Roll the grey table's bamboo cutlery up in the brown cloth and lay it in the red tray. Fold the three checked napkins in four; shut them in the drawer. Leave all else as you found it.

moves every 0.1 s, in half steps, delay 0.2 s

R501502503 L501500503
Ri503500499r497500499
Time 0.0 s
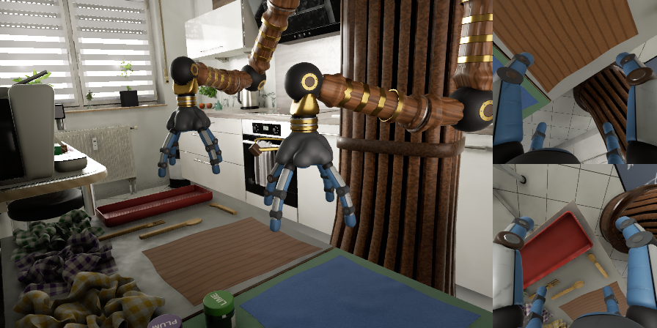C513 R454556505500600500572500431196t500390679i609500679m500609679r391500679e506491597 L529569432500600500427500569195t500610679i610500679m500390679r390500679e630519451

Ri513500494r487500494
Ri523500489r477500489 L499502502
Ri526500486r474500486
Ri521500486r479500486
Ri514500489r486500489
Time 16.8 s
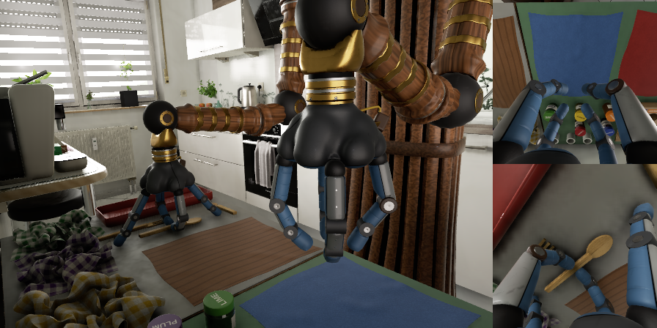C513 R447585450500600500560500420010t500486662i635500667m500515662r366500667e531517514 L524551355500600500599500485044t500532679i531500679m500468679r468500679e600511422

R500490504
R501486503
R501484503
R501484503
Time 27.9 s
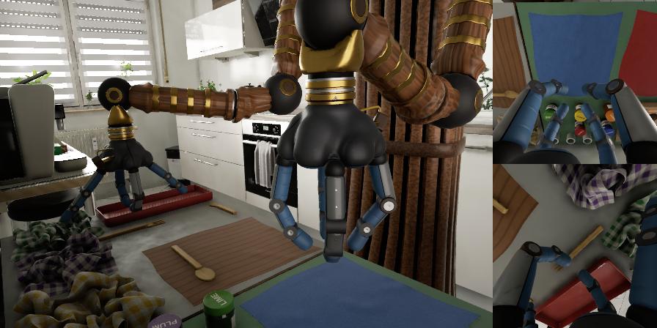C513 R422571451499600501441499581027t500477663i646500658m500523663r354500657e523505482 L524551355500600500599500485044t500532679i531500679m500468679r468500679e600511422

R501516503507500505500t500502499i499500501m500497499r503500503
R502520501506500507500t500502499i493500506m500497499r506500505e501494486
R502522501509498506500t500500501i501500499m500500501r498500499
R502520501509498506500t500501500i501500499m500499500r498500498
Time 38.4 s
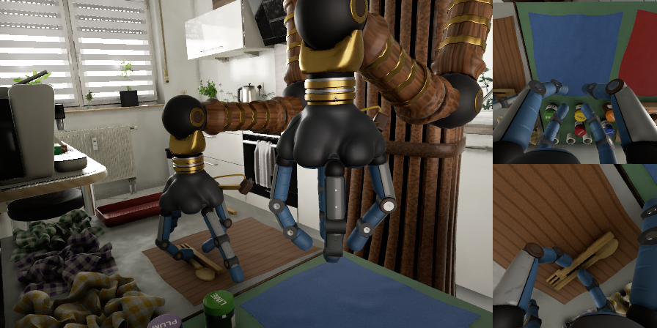C513 R469582408501600500420501441021t500480663i644500659m500520663r358500661e536511491 L524551355500600500599500485044t500532679i531500679m500468679r468500679e600511422

R501492503r499500499
R501484503r499500499
R501474503
R502466505e502490473
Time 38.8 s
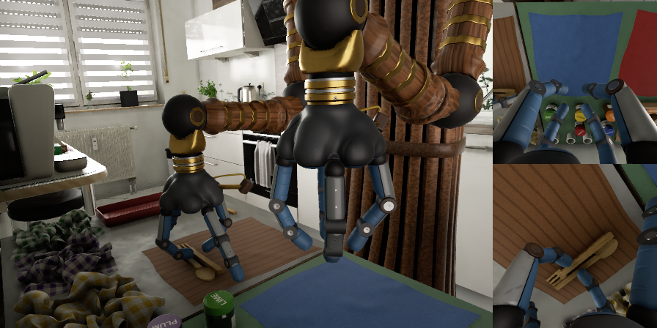C513 R470582408501600500420501441021t500480663i646500658m500520663r355500659e536511491 L524551355500600500599500485044t500532679i531500679m500468679r468500679e600511422

R501462509500494500500
R498460516500488500500
R493462528500486500500
R492466536500486500500
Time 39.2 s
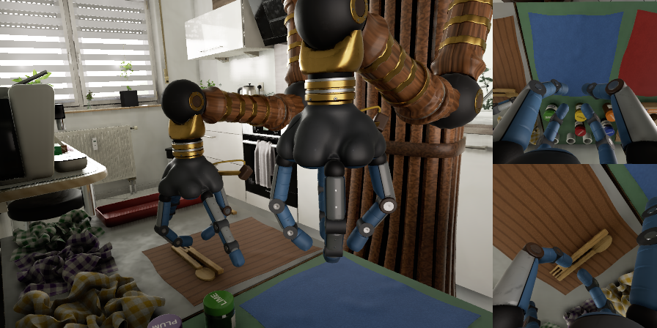C513 R470574409501600500421500439021t500480663i646500658m500520663r355500659e537511491 L524551355500600500599500485044t500532679i531500679m500468679r468500679e600511422

R492472542500486500500
R492478542502488501500
R493484534502492501500
R496490526500496500500
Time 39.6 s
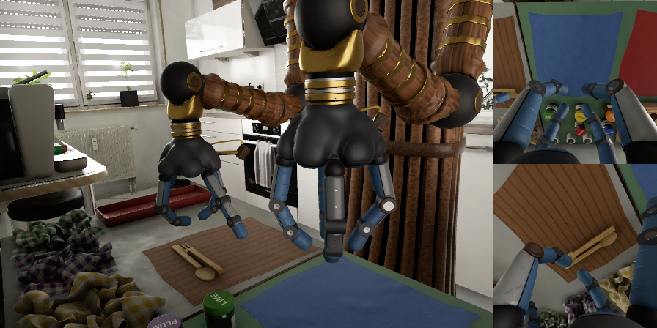C513 R468566416500600500428500431021t500480663i646500658m500520663r355500659e537513496 L524551355500600500599500485044t500532679i531500679m500468679r468500679e600511422

R499496514
hold
hold
Rt500499500m500501500
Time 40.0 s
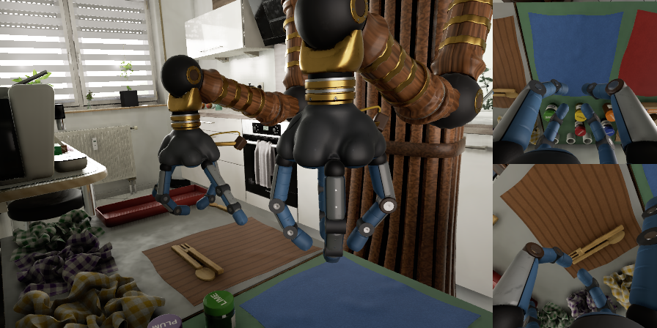C513 R467563421499600500431499428021t500480663i646500658m500520663r355500659e536514499 L524551355500600500599500485044t500532679i531500679m500468679r468500679e600511422

Rt500489508i495500504m500511508r503500502
Rt500464518i484500512m500537519r514500511
Rt500440519i473500517m500562518r522500514
Rt500433508i471500516m500574507r525500513
Rt500450498i479500510m500553498r517500507
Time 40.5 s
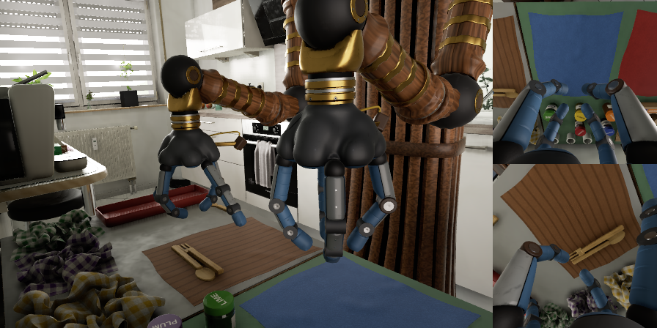C513 R467563421499600500431500428049t500465673i640500663m500534673r363500665e536514499 L524551355500600500599500485044t500532679i531500679m500468679r468500679e600511422

Rt500471495m500529495r511500503
hold
hold
R499502508500498500500t500506499i497500500m500498499r503500500
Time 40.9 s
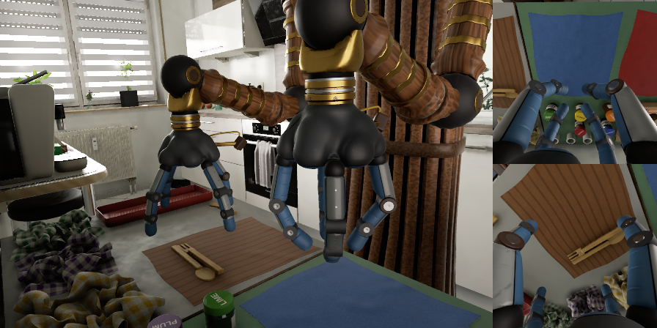C513 R467563421500600500431500428192t500395680i611500678m500606680r389500679e536514499 L524551355500600500599500485044t500532679i531500679m500468679r468500679e600511422

R499502513t500513500i491500500m500492500r509500500
R502502518500496500500i488500500m500489500r511500500
R501500524500494500500t500508500i489500500m500489500r511500500
R500500528500494500500t500505500i489500500m500489500r510500500
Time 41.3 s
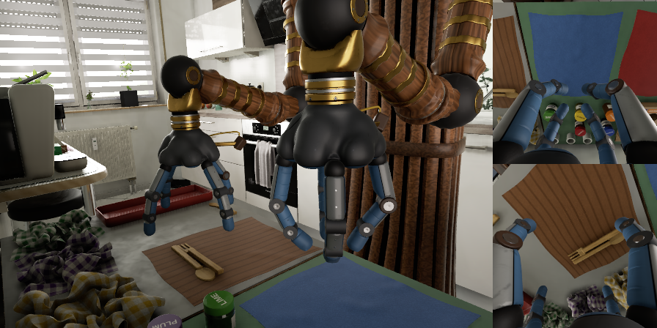C513 R467564422499600500432500427183t500400679i603500679m500603679r397500679e536514501 L524551355500600500599500485044t500532679i531500679m500468679r468500679e600511422

R500502528500494500500t500504500i489500500m500489500r510500500
R502502529500494500500t500505500i489500500m500489500r510500500
R502500529499494497500t500506500i489500500m500489500r510500500
R501502530501492498500t500507500i489500500m500489500r510500500
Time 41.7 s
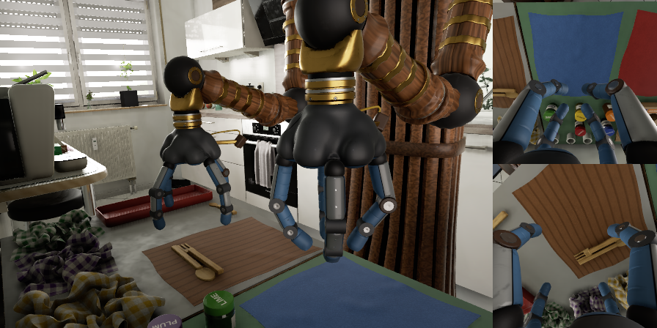C513 R467564427499600500435500424164t500407679i591500679m500590679r408500679e536515505 L524551355500600500599500485044t500532679i531500679m500468679r468500679e600511422

R501502530500492500500t500508500i489500500m500489500r511500500
R502500529500494500500t500508500i489500500m500489500r511500500
R503502529500494500500t500509500i488500500m500489500r511500500
R503502529500492500500t500509500i488500500m500488500r511500500
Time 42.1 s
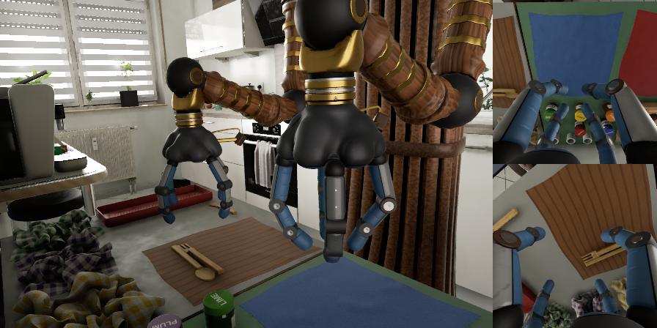C513 R467563433500600500440500420142t500415679i577500679m500577679r421500679e536517510 L524551355500600500599500485044t500532679i531500679m500468679r468500679e600511422

R503502529500492500500t500509500i488500500m500488500r512500500
R502502529500494500500t500509500i488500500m500488500r512500500
R502502527501494498500t500511500i488500500m500488500r512500500
R504502527501494498500t500512500i487500500m500487500r513500500
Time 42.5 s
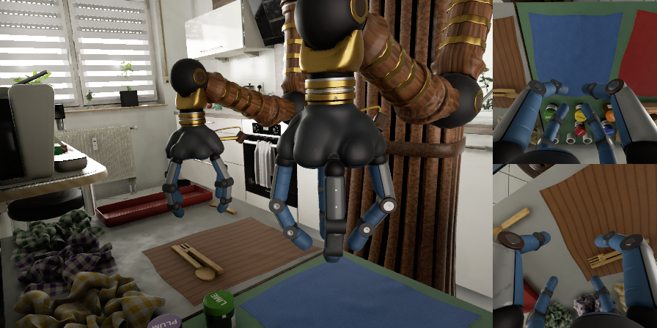C513 R468563439499600500444500417116t500427679i563500679m500563679r434500679e536518517 L524551355500600500599500485044t500532679i531500679m500468679r468500679e600511422

R504500527498494499500t500512500i487500500m500487500r513500500
R503502529500492500500t500513500i487500500m500487500r513500500
R502502529500492500500t500513499i487500499m500487499r513500499
R502502527500494500500t500513499i489500499m500494499r514500499
